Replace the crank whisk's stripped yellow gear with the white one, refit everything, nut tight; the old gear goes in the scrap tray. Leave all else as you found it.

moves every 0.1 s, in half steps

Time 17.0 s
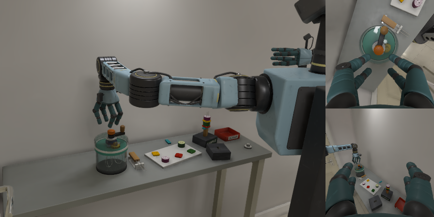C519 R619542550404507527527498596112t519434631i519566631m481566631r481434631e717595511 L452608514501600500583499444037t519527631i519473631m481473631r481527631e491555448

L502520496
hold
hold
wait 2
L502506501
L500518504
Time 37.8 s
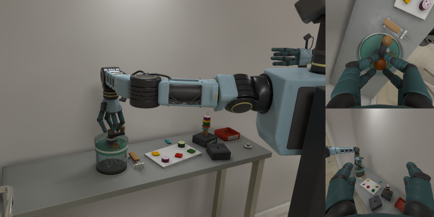C519 R619542550404507527527498596112t519434631i519566631m481566631r481434631e717595511 L454618519500600500578500437008t520516630i519491630m481484630r481514631e491557452

L504498497500596500500
hold
hold
hold
hold
Lt499506502i500498500r500504501
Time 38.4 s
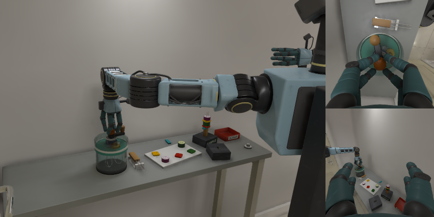C519 R619542550404507527527498596112t519434631i519566631m481566631r481434631e717595511 L454618519500600500554500416008t520516630i519491630m481484630r481514631e491557452

hold
Lt499505501i500498500r500503500
Li500498500r500503500
Li500498500r500503500
Li500498500r500503500
Li500498500
Li500498500
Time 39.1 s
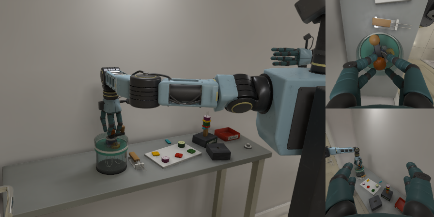C519 R619542550404507527527498596112t519434631i519566631m481566631r481434631e717595511 L454618519500600500554500416019t518522631i519487630m481484630r481521631e491557452

Li500498500
Li500497500
Li500497500
Li500496500
Li500496500
Lt500495500i500504501m500503501r500495500
L502502496i500504501
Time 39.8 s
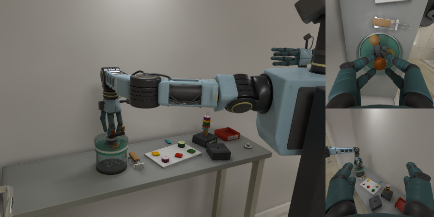C519 R619542550404507527527498596112t519434631i519566631m481566631r481434631e717595511 L454618519500600500554500416023t518521631i519482631m481484630r481521631e491557452

L502504496t500495500m500503501r500495500
L502504496t500495500i500505500m500504500r500495500
Lt500495500i500506500m500505500r500495500
L503500499t500495500i500506500m500505500r500495500
L503500499500498500500t500495500i500501500m500505500r500495500
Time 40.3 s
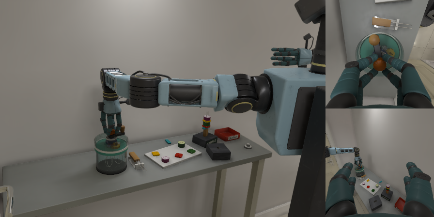C519 R619542550404507527527498596112t519434631i519566631m481566631r481434631e717595511 L454619519500600500554500416007t518513631i519489632m481490631r481512631e491558452

L504502497500490500500t500499500m500506500r500495500
L504502497500474500500t500498499i500505498m500503499r500498499
L502502496500440500500t500495498i500510496m500508496r500493497
L503502499500404500500t500492496i500514494m500513493r500489494
L504500497500380500500t500492496i500514494m500514493r500489494
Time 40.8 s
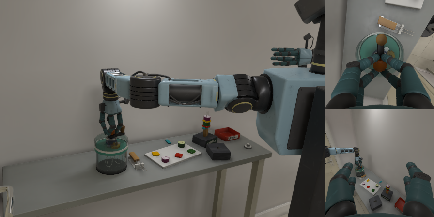C519 R619542550404507527527498596112t519434631i519566631m481566631r481434631e717595511 L454620519500600500577500436001t519510631i519493631m481492631r481509630e491558452

L504500497502370501500t500492497r500489495
L504498497502370501500
L504498497500368500500
L504498497500368500500
L504498497500368500500
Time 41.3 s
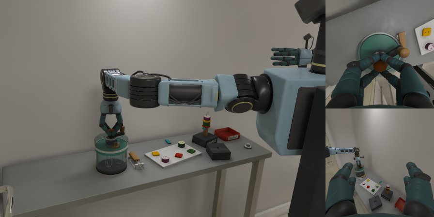C519 R619542550404507527527498596112t519434631i519566631m481566631r481434631e717595511 L454620519500600500596500527000t519508630i519493630m481493631r481508630e491557452

L504498497500368500500
L503498499500368500500
L503498499500368500500
L503498499500370500500
L503498499500370500500
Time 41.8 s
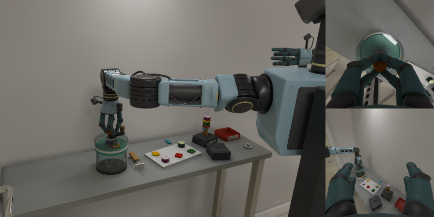C519 R619542550404507527527498596112t519434631i519566631m481566631r481434631e717595511 L454620519500600500532500595000t519508630i519493630m481493631r481508630e491558452

L503498499500370500500
L503498499500368500500
L503498499500368500500
L503498499500368500500
L501498498500368500500
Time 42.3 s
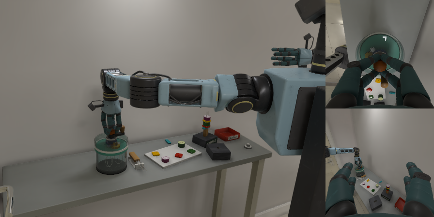C519 R619542550404507527527498596112t519434631i519566631m481566631r481434631e717595511 L454620519500600500439500580000t519508630i519493630m481493631r481508630e491558452

L501498498500368500500
L501498498500368500500
L501498498500368500500
L501498498500368500500
L501498498500368500500
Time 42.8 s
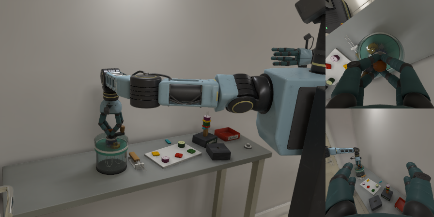C519 R619542550404507527527498596112t519434631i519566631m481566631r481434631e717595511 L454620519500600500400500494000t519508630i519493631m481493631r481508630e491558452

L501498498500370500500
L501498498500370500500
L502498496500368500500i500513494m500511495
L502498496500368500500
L502498496500368500500
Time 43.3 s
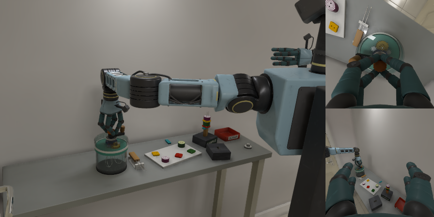C519 R619542550404507527527498596112t519434631i519566631m481566631r481434631e717595511 L454620519500600500449500414000t519508630i519493630m481493631r481508630e491558452

L502498496500368500500
L502498496500376500500
L502498496500412500500
L502498496500454500500
hold
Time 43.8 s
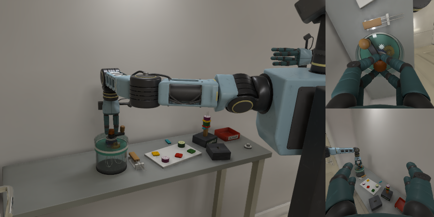C519 R619542550404507527527498596112t519434631i519566631m481566631r481434631e717595511 L454620519500600500521500402000t519508630i519493630m481493631r481508630e491558452

hold
hold
Lt500503499m500498500r500490496
Li500508497r500494498
Lt500503499m500498500
Lt500503499i500507497m500498500
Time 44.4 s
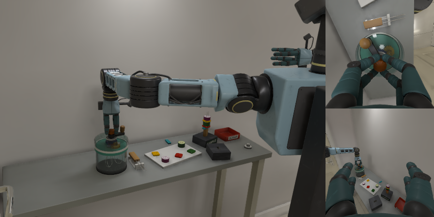C519 R619542550404507527527498596112t519434631i519566631m481566631r481434631e717595511 L454620519500600500524500403002t519512630i519494631m481490631r481508630e491558452

Lt500503499
Lt500506501m500498500
Lt500507502i500504498m500498500r500497499
hold
hold
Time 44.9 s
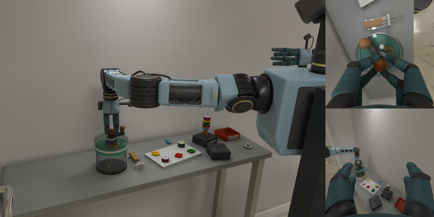C519 R619542550404507527527498596112t519434631i519566631m481566631r481434631e717595511 L454620519500600500524500403010t519520631i519493631m481487631r481508630e491558452

Li500498500m500498500r500502500
hold
Li500498500m500498500
Li500498500m500498500r500502500
Li500498500m500498500
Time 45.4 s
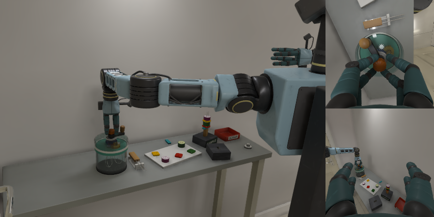C519 R619542550404507527527498596112t519434631i519566631m481566631r481434631e717595511 L454620519500600500524500403014t519520631i519490631m481485631r481509630e491558452

Li500498500m500498500r500502500
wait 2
Li500498500m500497500r500502500
hold
Li500498500m500497500r500502500
Li500498500m500497500r500502500
Lm500498500r500502500
